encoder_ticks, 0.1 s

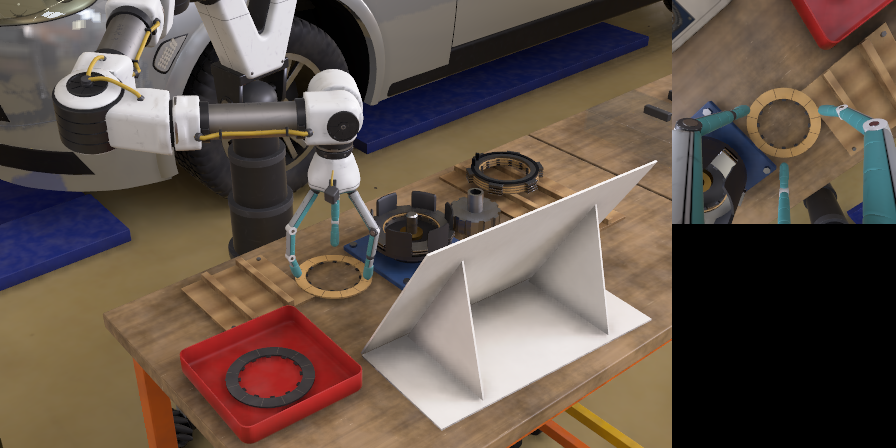R joints 71 56 -80 109 -104 89 40, 448 -218 35, 0 -5 -100, -98 -22 1, 117, tips 0 -65 200, 56 33 199, -56 33 200. Torso joints 401. Base. Camera 1372 -1108 906, -61 59 -53, 71 71 -3
2860,2682,1134,3283,862,3065,2498,117,0,-65,200,56,33,199,-56,33,200,401,0,0,2048

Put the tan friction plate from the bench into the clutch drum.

2848,2682,1130,3280,850,3051,2497,118,0,-65,200,56,33,200,-56,33,200,401,0,0,2048
